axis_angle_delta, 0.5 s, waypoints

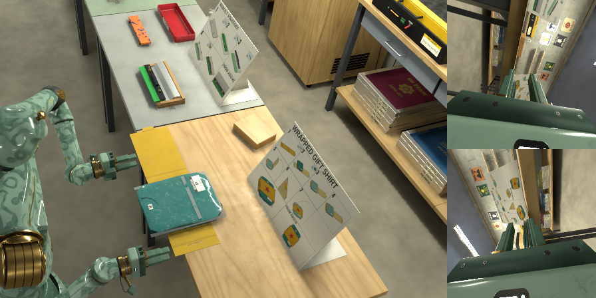R 496 -150 18, 100 -1 0, 0 -3 -100, 31. L 501 277 20, 100 3 0, 0 1 100, 30. Base. Camera 228 -954 1409, 32 61 -72, 92 -37 10

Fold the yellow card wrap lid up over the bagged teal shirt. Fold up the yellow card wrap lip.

right position: 3.2 0.0 -1.4; rotation: -0.99 0.12 -0.02 0.2; gripper: 0.0
left position: 3.2 -1.1 -1.8; rotation: 0.13 0.11 -0.98 2.7; gripper: 0.0
base: 0.0 0.0 0.0
